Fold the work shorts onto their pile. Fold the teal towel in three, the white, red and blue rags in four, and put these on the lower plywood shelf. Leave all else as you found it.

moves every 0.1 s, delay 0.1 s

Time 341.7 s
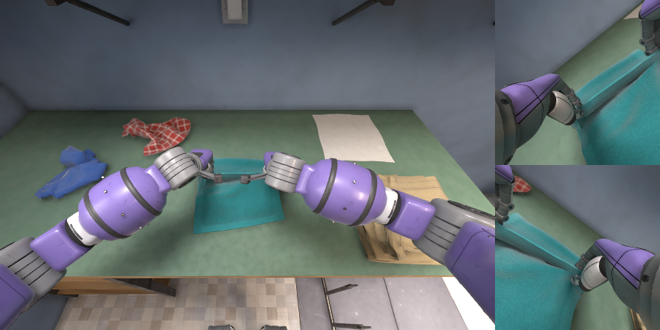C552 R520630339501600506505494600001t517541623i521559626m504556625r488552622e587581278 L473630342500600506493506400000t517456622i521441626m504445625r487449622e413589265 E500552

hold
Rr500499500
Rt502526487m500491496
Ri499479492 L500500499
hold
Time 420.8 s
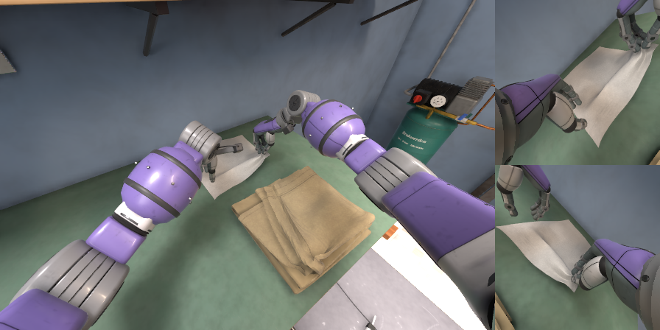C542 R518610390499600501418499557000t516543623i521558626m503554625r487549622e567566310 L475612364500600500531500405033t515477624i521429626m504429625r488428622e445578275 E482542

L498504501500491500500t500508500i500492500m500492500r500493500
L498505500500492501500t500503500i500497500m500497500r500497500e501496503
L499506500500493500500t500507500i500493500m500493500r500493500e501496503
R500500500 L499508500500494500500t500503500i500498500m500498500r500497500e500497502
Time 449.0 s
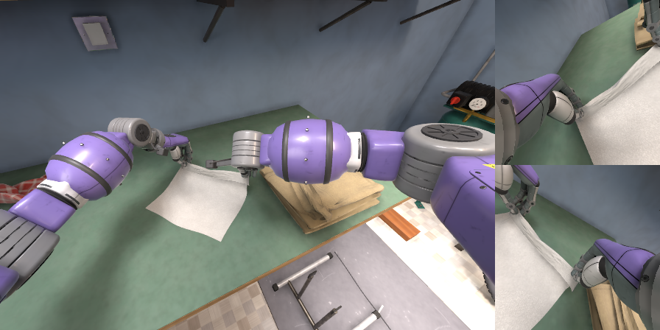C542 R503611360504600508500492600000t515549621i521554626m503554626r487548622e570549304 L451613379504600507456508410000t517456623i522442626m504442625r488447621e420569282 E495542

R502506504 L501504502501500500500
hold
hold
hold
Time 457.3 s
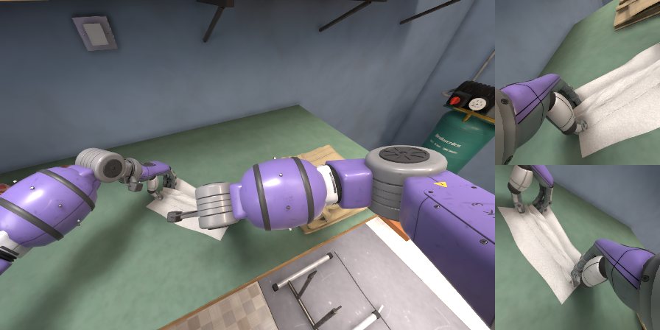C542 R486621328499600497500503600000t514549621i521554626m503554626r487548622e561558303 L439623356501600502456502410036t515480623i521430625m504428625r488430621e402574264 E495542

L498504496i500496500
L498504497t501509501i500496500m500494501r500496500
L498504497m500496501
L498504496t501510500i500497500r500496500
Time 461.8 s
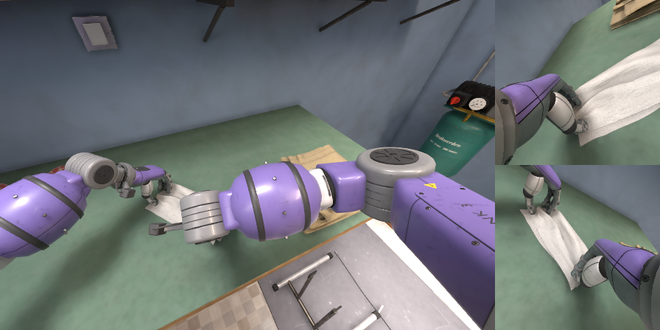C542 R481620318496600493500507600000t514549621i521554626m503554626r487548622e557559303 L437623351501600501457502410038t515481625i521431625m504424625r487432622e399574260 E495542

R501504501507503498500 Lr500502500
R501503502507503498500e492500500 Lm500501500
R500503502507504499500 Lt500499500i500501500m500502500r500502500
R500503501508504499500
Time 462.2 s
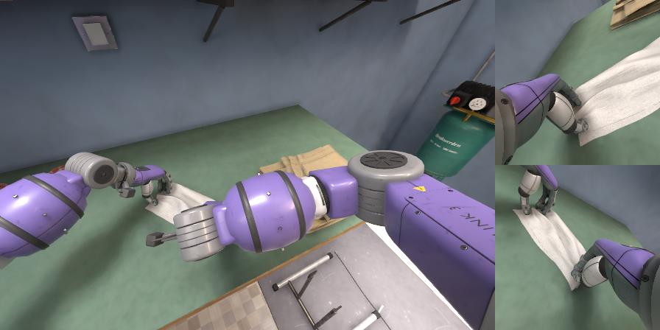C542 R481621319498600503505497600000t515549621i521554626m503554626r487548622e554560303 L437623351501600501457502410037t515481625i521431625m504426625r488434622e399574260 E495542

R501503500509504498500
R500502500509504498500t503510495i499488495m501493496r500501500 Li500501500
R500501501509504498500t501499500i499496498m501498498r500505500
R500501500510504498500t500488503i499503499m501503499r501507499 Lr500501500
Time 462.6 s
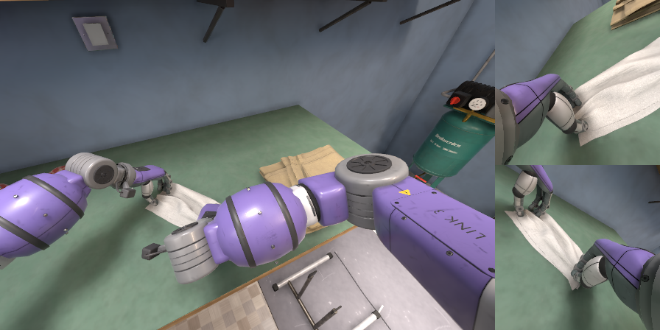C542 R481622319501599516511484598000t515549621i522553626m503554626r487548622e549562303 L437623351501600501457502410036t515480625i521432625m504427625r488435622e399574260 E495542

R501501500511504499500t500488504i499502500m500502500r500507500 Lm500501500
R501501500510505499500t500481504i499508500m500507500r500509500 Lt500498500
R501500502508506498500i500505500m500504499r500505500e487502498
R501498505506507498500t500485501i500511500m500509499r500508500 Li500501500
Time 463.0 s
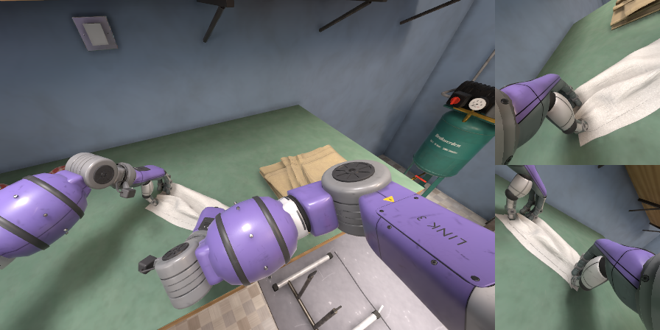C542 R482622320505595530517470594006t516537624i521557625m504559626r487558622e544564301 L437623351501600501457502410036t515481625i521432625m504428625r488436622e399574260 E495542

R502496508505507499500t499489501i500508501m500504500r500503500
R502498508501506500500t499491500i500509500m500507500r500507500
R503499508496505501500t500500499i500502500m500502500r500504500
R503500508492504502500t500497499i500506500m500506500r500509500
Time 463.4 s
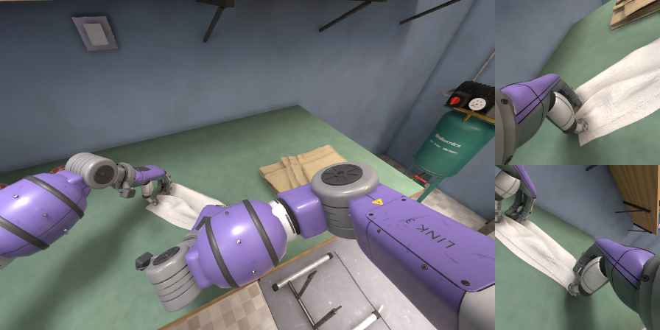C542 R483621322509594534525465590025t515525625i521566625m504565625r487563621e542565301 L437623351501600501457502410035t515480625i521432626m504428625r488436622e399574260 E495542

R503501508491504503500t501500500i500502501m500502501r500504500
R502501506491503503500t500494500i500507500m500507500r500508500
R501501505491502503500t500489500i500510500m500511500r500511500
R500502503491501503500t500489500i500510500m500511500r500511500
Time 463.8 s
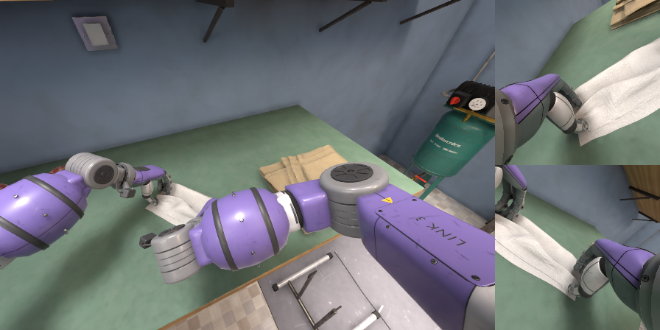C542 R484621325507597522531477592033t515523624i521571626m504571625r487571622e546565301 L437623351501600501457502410035t515480625i521432626m504428625r488436622e399574260 E495542

R501503503491500503500
R501503502492500502500e507497502
R500502502492500502500t500499500
R500503502493500503500
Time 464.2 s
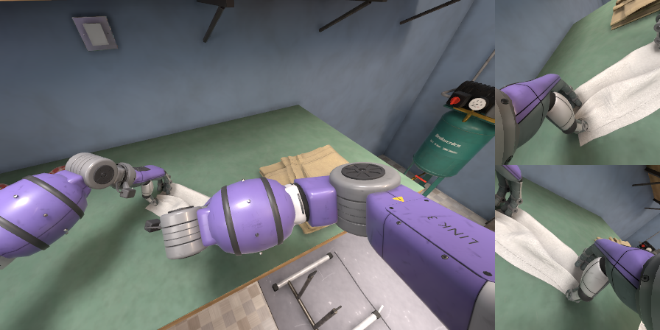C542 R484622325503600508532491594054t515512624i521581626m504581625r487582622e549564302 L437623351501600501457502410035t515480625i521432626m504428625r488436622e399574260 E495542

R500503502493500503500
hold
hold
Li500501500
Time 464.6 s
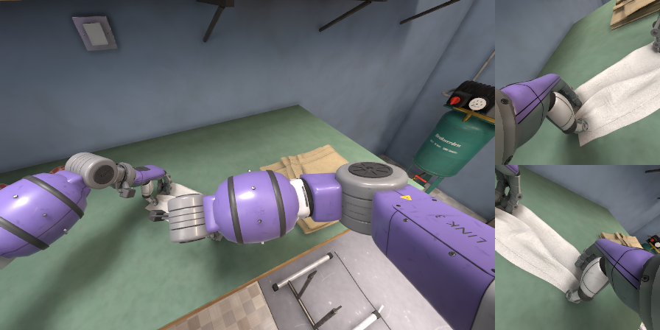C542 R484623325500600500533500595054t515512624i521581626m504581625r487582621e551564302 L437623351501600501457502410035t515480625i521432626m504428625r488436622e399574260 E495542

R500501501
R500502501 Lr500501500
R500502500
R500502500
hold
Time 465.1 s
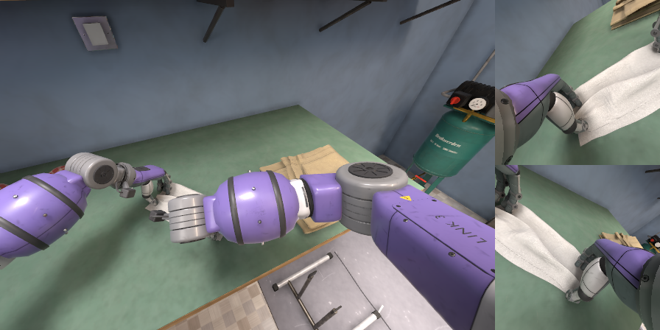C542 R484623325500600501533500595054t515512624i521581626m504581625r487582621e551564302 L437623351501600501457502410035t515480625i521433626m504428625r488436622e399574260 E495542

hold
hold
R500502500499500500500
Rm501500500
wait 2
R499502500500500500500 Lt500498500r500499500
R499503500501499499500m500500501 L499503500i500499500r500496500
Li500497500r500493500
Lt500498500i500496500r500493500
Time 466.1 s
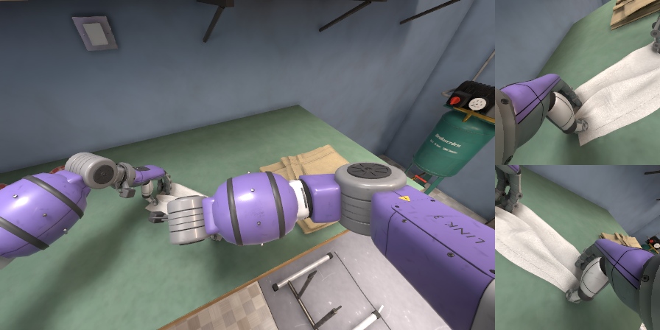C542 R484623325501600502532498595054t515512624i521581626m504581625r487582621e550564302 L437623351501600501457502410035t515480625i521432626m504428625r488434622e399574260 E495542

R500502500500500500500t499498501i500502500m500502501r500502500 Lt499499500i500495500m500499501r500494500
R500502501m500503501 L500502501i501495500
R500502502t499496500i500504500m500505500r500503500 L501502502t499501500i501494500m500498500r500497500
Rm500506501 Li500497500m500498500r500498500
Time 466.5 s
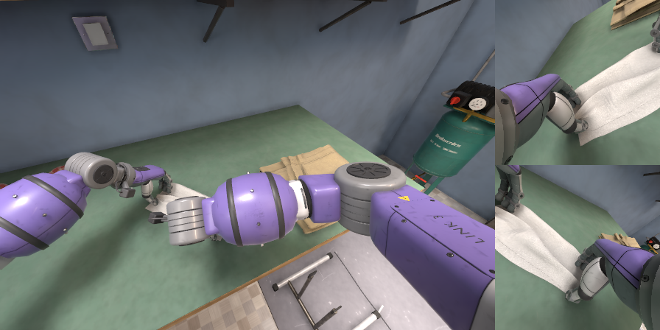C542 R484623326501600502532498595057t515511625i521583626m504582626r487584622e550564302 L437623351501600501457502410039t515481625i521426626m504427625r488427622e399574260 E495542

R501503503t500495499i500503500m500507500r500503500 L501503502t499502500i500498500m500496500r500497500
R501502503t500495500m500507500 L500502502t499501499m500496500
Rt500494500i500503500m500509500r500503500 L500502502t499502499i500498500m500495500r500497500
R501502502m500507500 L500502503m500496500
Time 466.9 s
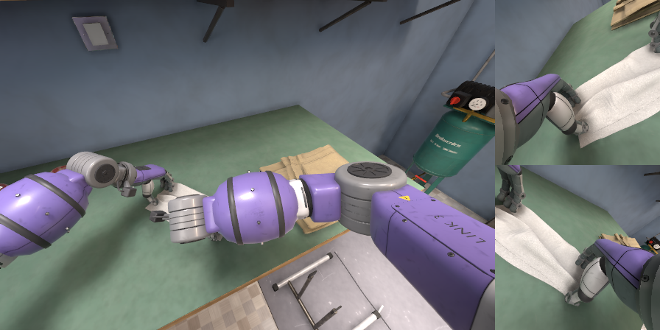C542 R484623326501600502532498595067t514505624i521586626m504588625r487587622e551564302 L437623352501600501456502410045t515483624i521424626m504423625r487424622e400574261 E495542

R501502502t501495500i500503500m500507500r500503500 L501502503t500503500i500497500m500495500r500497500
R501502503 Li500498500
R501502503t501495499i500503500m500506500r500504500 L501502502t500503500i500497500m500495500r500497500
R501502502 L501503502
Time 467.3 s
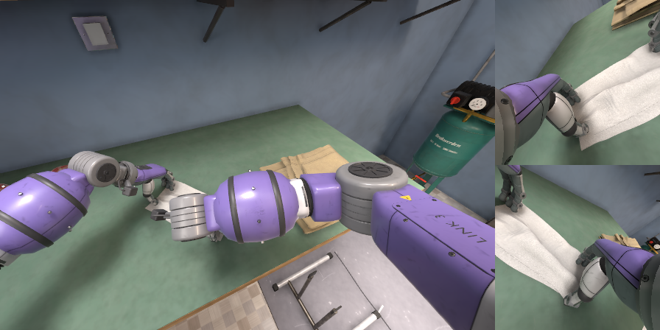C542 R485623327501600502532498595074t515502624i521589626m504593625r487590622e551564302 L437623353501600502457502410051t515486624i521421625m504419625r487421622e400574261 E495542

R501502502t501495499i500504499m500506500r500503500 L501503502t500504500i500497500m500496500r500497500
R501502502i500503500m500504500r500502500
R501502503t500496500i500504500m500505500r500503500 L500503502t500504501i500497500m499497500r500497500
R501502503 L500503502500500501500
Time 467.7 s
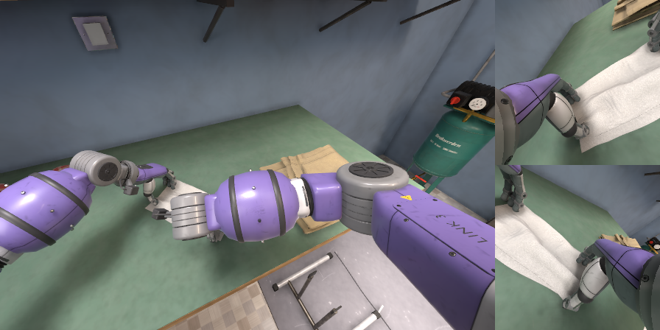C542 R485623328501600502532498595083t515497623i521593625m504596625r487593622e551564302 L438623353501600502456502410057t515489624i521419625m504416625r487418622e401574262 E495542

R501502503t500497501i500503500m501506501r500503500 L501503501t500504500i500497500m500497500r500497500
R501502503 L500503501t500504500m500499500
R501502503t500497500i500503500m500506500r500503500 L500503501t500505500i500497500r500497500
R501503503m500505500 L500503502
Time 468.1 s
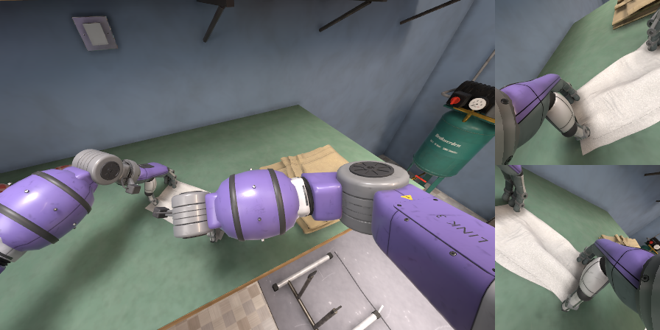C542 R485623329501600502532498595090t515493624i521597625m504600625r487597622e551564302 L438623354500600502456501410063t515492624i521416625m504414625r487415622e401574263 E495542

Rt500499500r500502500 Lm501500501
R501502501t500504501i500497500m500501500r500497500 L500503500
R501502501t500511502i500494501m500498500r500495500
Rt500518502i500491501m500495500 Lm500499500
Rt500519502i500491501m500494500 Li499498500
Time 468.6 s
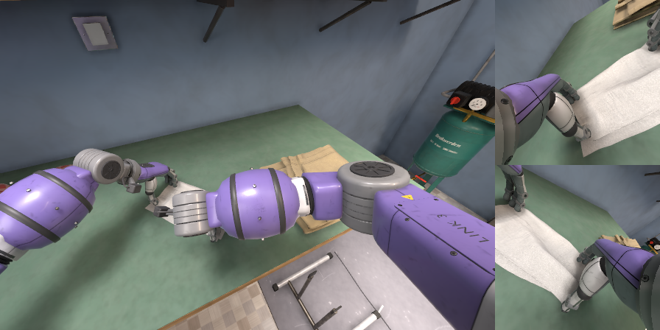C542 R485623329501600502532498595086t515496625i521594626m504600625r487594622e552564302 L438623355500600502457502410065t515494625i521415626m504414626r487413622e402574263 E495542

Rt501513501i500495500r500499500 Lt500501500
Rt501506500i500499500r500498500
Rt501502499r500497500 Lt500498500i500502500m500501500r500504500
Rt500500499i500502499r500497500 Lt500491500i500505500m500503500r500506500
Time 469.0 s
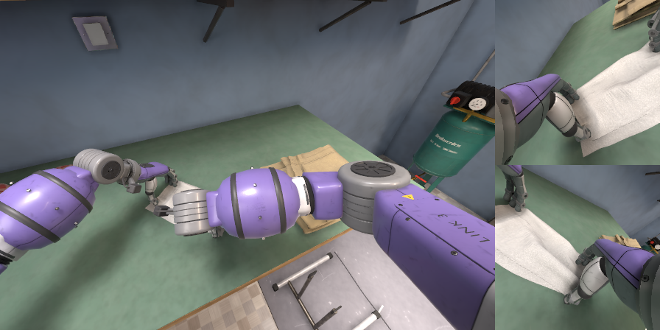C542 R485623329501600502532498595072t515505626i521589626m504595625r487593622e552564302 L438623355500600502456502410066t515494625i521414626m504413625r487413622e402574263 E495542

Rt500499499r500497500 Lt501485499i500508499m500505499
Ri500501500m500498501r500497500 Lt501486499r500503500
Ri500499500m500497500r500496500 Li500505500m500505500r500504500
Lt500495500i500503500m500505500r500506500
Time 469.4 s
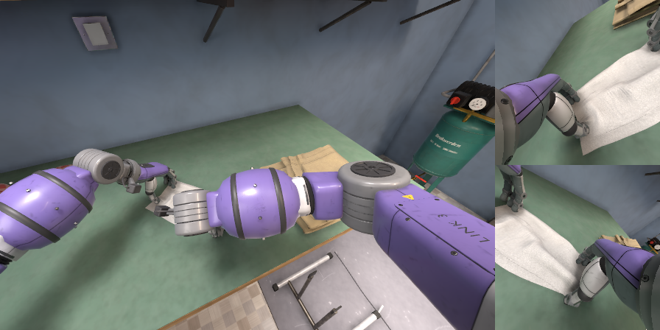C542 R485623329501600502532498595074t515504625i521590626m504595625r487589622e552564302 L438623355500600502456501410052t515486624i520421625m504417625r487419622e402574263 E495542

Li500503500r500506500
Lt500498500m500504500r500505500
Rr500499500 Lr500504500
Lt500499500
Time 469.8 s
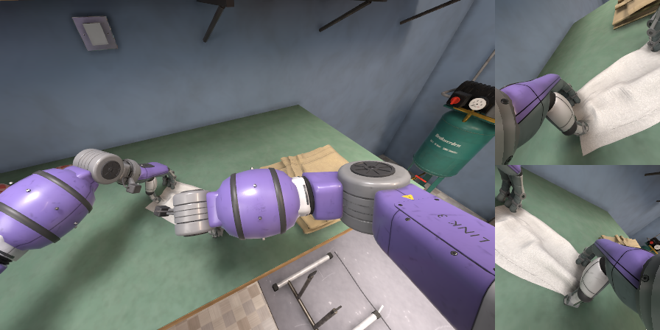C542 R485623329501600502532498595073t515503624i521589626m504593625r487586622e552564302 L438623355500600502456501410046t515484624i520424625m504423625r487426622e401574263 E495542

R500498500 L500499500r500502500
R500487500t500499500i500502500m500499501r500503500 L500488500
R501476500500499500500t500497500i500504500m500501501r500507500 L500477500m500501500r500501500
R502475500500496501500t500496500i500505500r500509500 L501474500500497499500t500504500i501495500m500496500r500490500
